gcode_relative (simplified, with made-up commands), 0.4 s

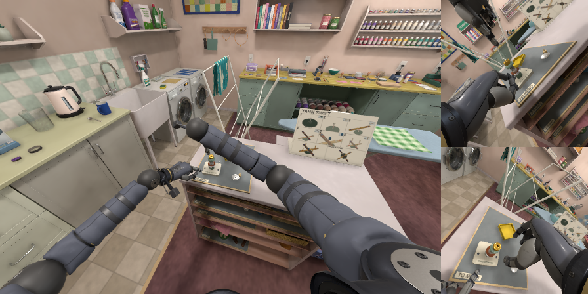R 643 -141 190, 12 -6 -99, 74 -66 13, 33, tips 15 12 124, 15 76 125, 6 43 74, -10 40 67, -21 39 60. L 596 -24 61, 20 -28 -94, -54 77 -35, 0, tips 33 -78 95, 28 -107 124, 6 -40 64, -9 -37 59, -22 -37 54. Base. Head -17 40. Camera 132 -26 628, 73 -22 -64, -29 -96 0

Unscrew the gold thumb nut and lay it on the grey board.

T1 G91 G1 X15.9 Y2.5 Z-23.4 A3.3 B6.1 C-9.3 S23.5
T1 M100 (thumb) 0.0 1.5 -0.2
T1 M100 (index) 0.2 -1.6 -0.2
T1 M100 (middle) -0.3 0.3 0.4
T1 M100 (ring) 0.0 -0.1 -2.0
T1 M100 (little) 0.9 0.0 0.0
T2 G91 G1 X0.0 Y0.0 Z0.0 A-0.2 B0.2 C-0.1 S0.0
